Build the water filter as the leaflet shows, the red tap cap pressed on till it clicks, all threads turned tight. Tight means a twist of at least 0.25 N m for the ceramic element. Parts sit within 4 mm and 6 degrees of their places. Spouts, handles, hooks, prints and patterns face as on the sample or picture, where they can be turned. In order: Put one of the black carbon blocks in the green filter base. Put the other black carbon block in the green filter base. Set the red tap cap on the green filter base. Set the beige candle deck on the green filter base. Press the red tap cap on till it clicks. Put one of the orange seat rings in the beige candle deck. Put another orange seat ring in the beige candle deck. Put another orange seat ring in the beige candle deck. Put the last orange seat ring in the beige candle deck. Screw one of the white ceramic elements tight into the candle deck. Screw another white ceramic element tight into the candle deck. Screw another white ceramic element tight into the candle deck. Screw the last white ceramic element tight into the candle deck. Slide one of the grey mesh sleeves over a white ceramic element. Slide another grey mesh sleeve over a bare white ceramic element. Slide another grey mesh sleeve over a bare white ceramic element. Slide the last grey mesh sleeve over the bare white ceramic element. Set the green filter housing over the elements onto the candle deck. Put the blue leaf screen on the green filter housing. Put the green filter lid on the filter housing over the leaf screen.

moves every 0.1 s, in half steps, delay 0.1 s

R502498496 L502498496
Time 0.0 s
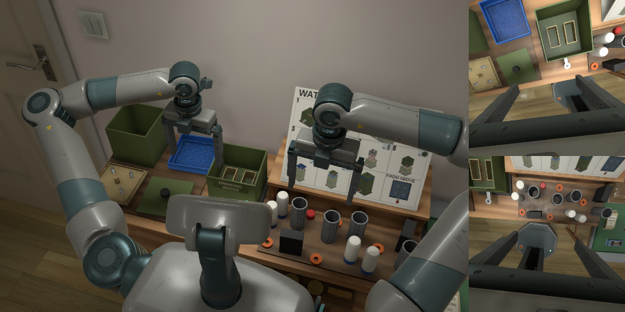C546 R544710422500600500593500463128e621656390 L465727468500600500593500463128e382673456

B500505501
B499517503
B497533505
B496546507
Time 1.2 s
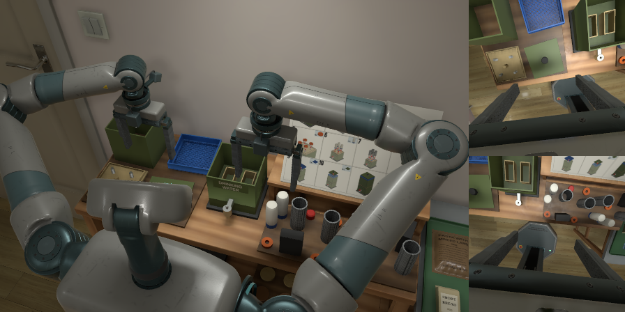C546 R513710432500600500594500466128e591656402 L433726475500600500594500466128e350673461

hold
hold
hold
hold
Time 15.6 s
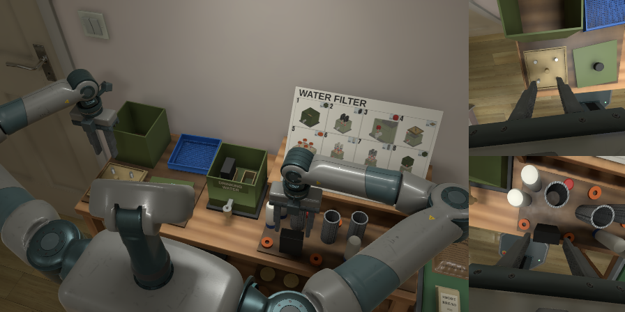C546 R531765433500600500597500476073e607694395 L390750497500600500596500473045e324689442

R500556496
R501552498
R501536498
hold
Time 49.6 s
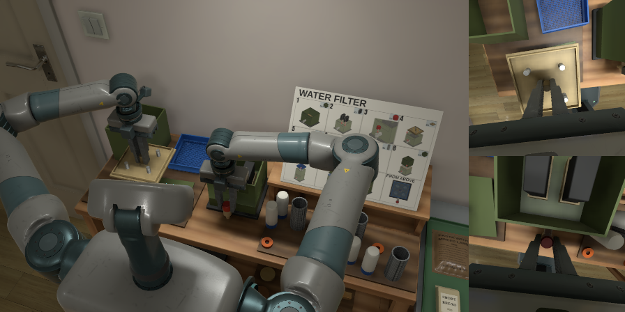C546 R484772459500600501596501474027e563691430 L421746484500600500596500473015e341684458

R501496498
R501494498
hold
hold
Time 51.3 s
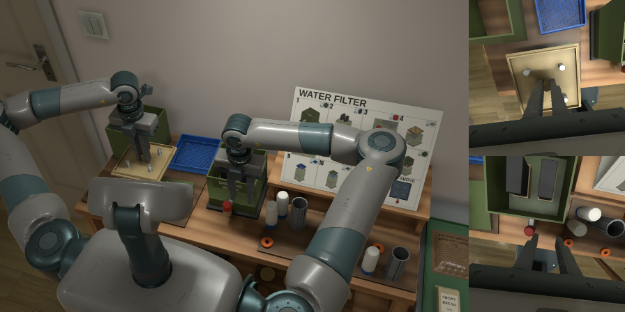C546 R498756455500600501596500473039e577681422 L424743484500600500596500473015e343682459

R640468458 L637472505
R640474458498500499504 L647484503e633476565
R641478456 L649494503e639480558
R639482456 L649502503e643486551
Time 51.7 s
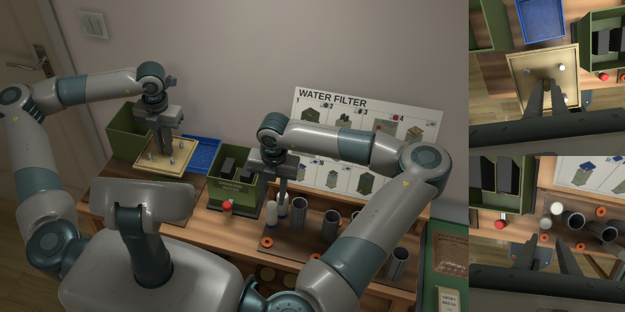C546 R520751449500600501596500473043e595678407 L443738485499600500596500473015e360678468

R640488454 L649508503e644494545
R636492456 L648514504e648500538
R624502461499502497500 L648518504e646504530
R605508467499502497503 L644524504
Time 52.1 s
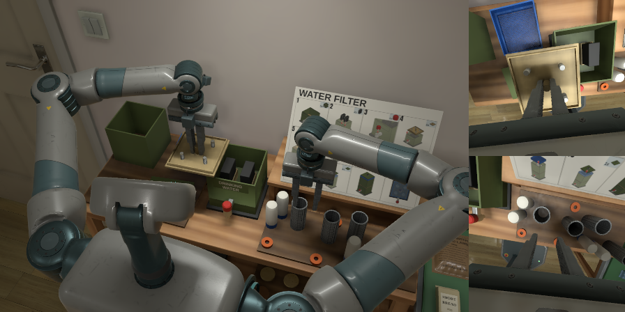C546 R542748442500600501596500473043e609679389 L466739486499600500596501473015e383675476

R570510477 L628528504
L605532503
L570524502
hold
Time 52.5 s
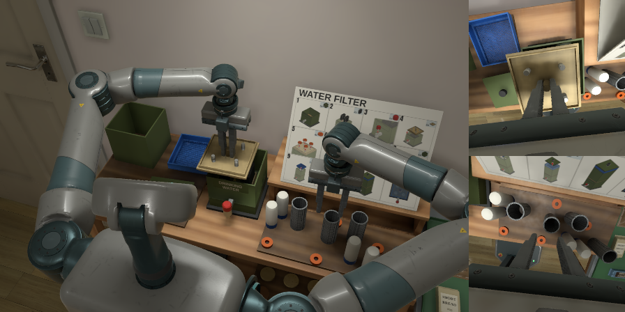C546 R556750438501600500596500472046e616681378 L488744487499600499596501473015e403677479

hold
hold
hold
hold
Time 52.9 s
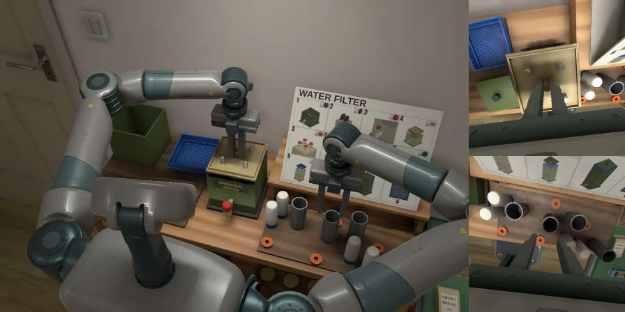C546 R557750438501600500596499472046e616681378 L493745487500600500596500473015e408678479

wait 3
L496498498
hold
R496498500 L494500499
R493498501 L493500501
hold
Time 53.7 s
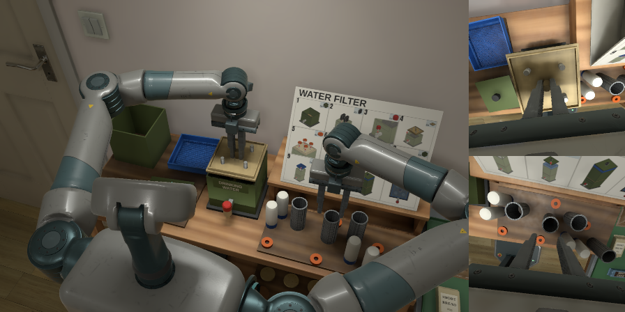C546 R556750438501600500596499472046e616681378 L493746487500600500596500473015e408678479

hold
hold
hold
L499502497
L499506497
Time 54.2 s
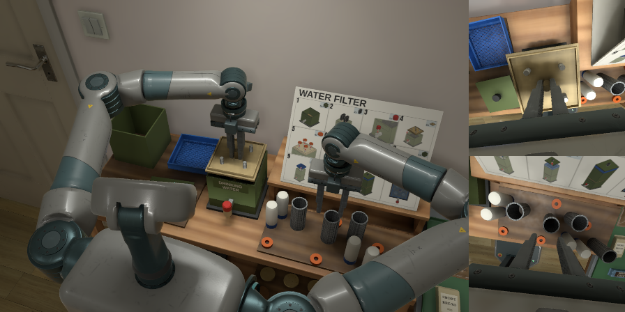C546 R556750438501600500596499472046e615681378 L492746488500600500596500473015e407679479

L499512497
L498516499
L498520499
L498522499
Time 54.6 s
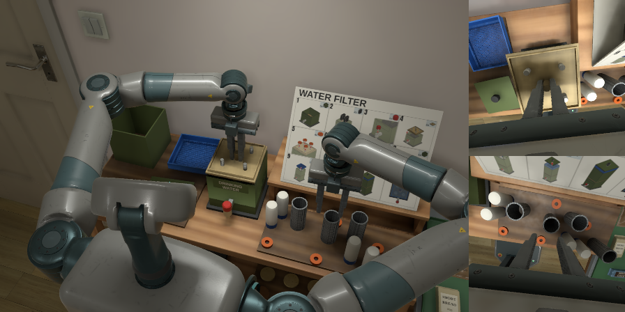C546 R556750438501600500596499472046e615681378 L492748487500600500596500473015e407680479

hold
L497508496
hold
hold
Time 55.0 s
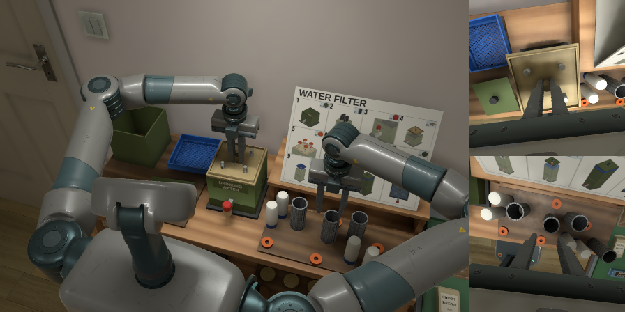C546 R556750438501600500596499472046e615681378 L492751487500600500596500473015e408681479

hold
L498498499500500500515
hold
hold
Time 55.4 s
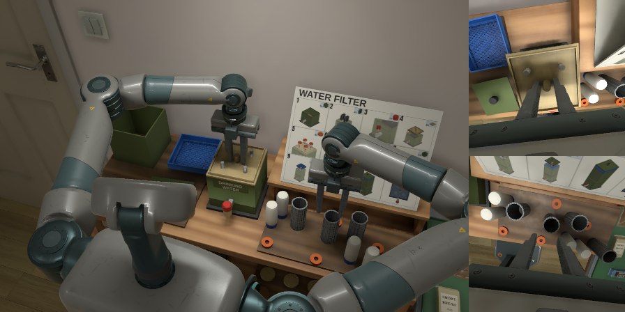C546 R556750438501600500596499472046e615681378 L492751487500600500596500473030e407681479

hold
R497500496 L496494498
R491510484 L496470498
R482526467500500500497 L494440499
R475556450 L478414511
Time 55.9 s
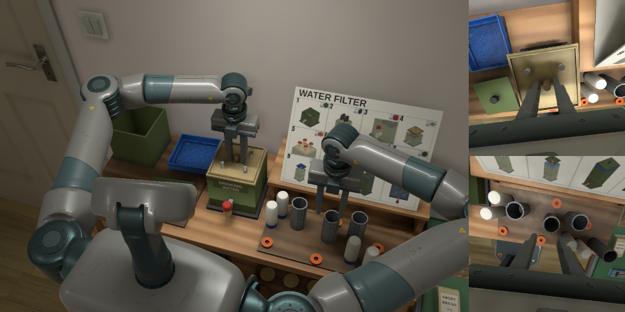C546 R555751437501600500596499472046e616682378 L492749488500600500596500473030e407681479

R471582441499502502500e510542490 L454404525500500500503
R470604438e509552491 L424418543
R468612441e507560495 L400438557
R472608451e504562500 L385462564
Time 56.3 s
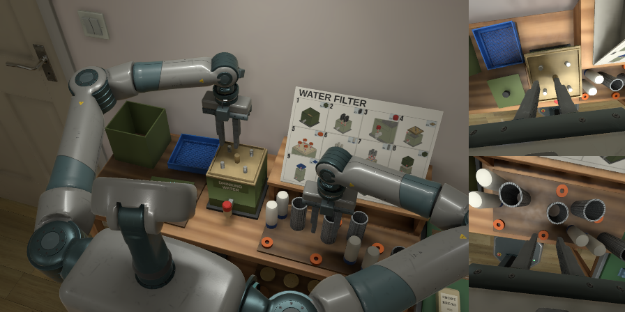C546 R552764428501600500596499471043e617687376 L485735492500600500596500473033e403674478

R477594462e502554501 L377478569500500500503
R486562476 L375490568
R492534486 L375498570e413510484
L375504568e418510482
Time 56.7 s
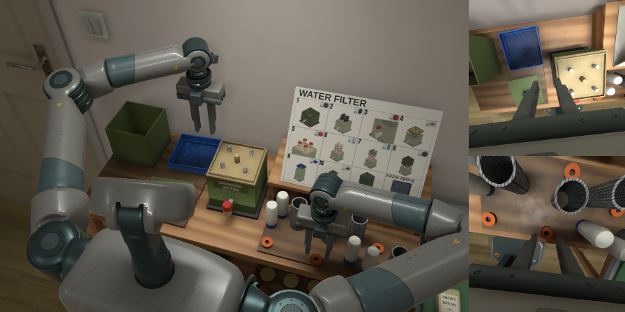C546 R548778423500600500596499471043e617696376 L467732503500600500596500473036e388674477

L375508568500500500503
L375512568
L377516569
L376520571
